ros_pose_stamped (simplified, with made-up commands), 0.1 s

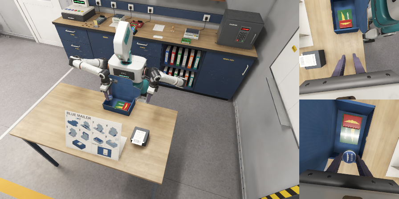R 360 -62 918, 0 -1 -100, 100 0 0, 54. L 353 296 1003, 0 -18 -98, -100 0 0, 30. Base. Camera 1180 508 1952, -65 -16 -75, -27 96 3
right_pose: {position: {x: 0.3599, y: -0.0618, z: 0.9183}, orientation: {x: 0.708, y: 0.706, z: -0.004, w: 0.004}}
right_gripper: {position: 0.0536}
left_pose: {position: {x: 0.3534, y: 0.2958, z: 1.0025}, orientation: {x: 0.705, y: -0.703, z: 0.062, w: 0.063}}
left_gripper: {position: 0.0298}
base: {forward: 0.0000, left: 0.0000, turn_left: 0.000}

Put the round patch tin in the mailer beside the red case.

right_pose: {position: {x: 0.3531, y: 0.0003, z: 0.9143}, orientation: {x: 0.714, y: 0.700, z: -0.001, w: -0.001}}
right_gripper: {position: 0.0465}
left_pose: {position: {x: 0.3534, y: 0.2959, z: 1.0022}, orientation: {x: 0.705, y: -0.703, z: 0.062, w: 0.064}}
